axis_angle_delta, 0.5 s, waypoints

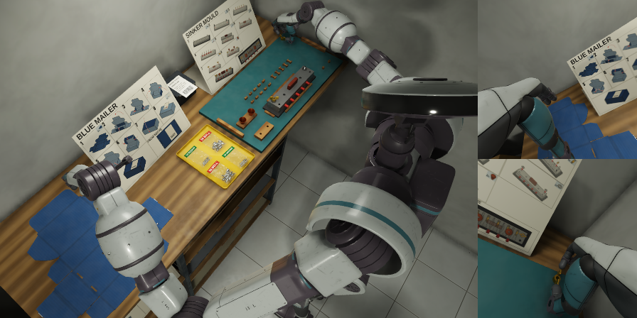R 677 -842 27, 4 -1 -100, 96 -27 4, 24, tips 24 27 134, 25 89 135, 9 54 93. L 728 371 264, 0 0 -100, -100 0 0, 119, tips 21 13 152, 30 -130 154, 6 -130 154. Base. Camera 91 633 1342, 26 -47 -84, -86 -52 3

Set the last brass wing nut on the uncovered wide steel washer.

right position: 0.0 0.0 0.0; gripper: 1.6; thumb: 0.0 0.5 0.0; index: 0.1 -0.6 0.1; middle: 0.0 0.0 0.0
left position: 0.0 0.0 0.0
base: 0.0 0.0 0.0
